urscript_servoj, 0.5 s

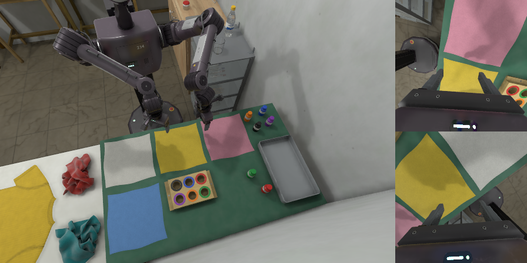R joints 137 0 -135 91 -44 46 -136, 501 -7 118, 0 0 -100, -67 -74 0, 85. L joints 132 25 -136 84 -69 40 54, 557 210 140, -1 0 -100, 100 4 -1, 85. Torso joints 676. Base. Camera 1009 -29 996, -42 20 -89, 37 93 3
servoj([2.3876, -0.0014, -2.3599, 1.5950, -0.7622, 0.7968, -2.3791]) # right
rq_move(58) # right
servoj([2.3003, 0.4316, -2.3703, 1.4746, -1.2006, 0.6903, 0.9459]) # left
rq_move(58) # left
set_torso([0.676])
set_base([0.000, 0.000, 0.0000])

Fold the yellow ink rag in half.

servoj([2.2422, 0.0278, -2.3031, 1.4770, -0.9204, 0.7221, -2.1867]) # right
rq_move(81) # right
servoj([2.1947, 0.3926, -2.3341, 1.4044, -1.1799, 0.6417, 0.8914]) # left
rq_move(82) # left
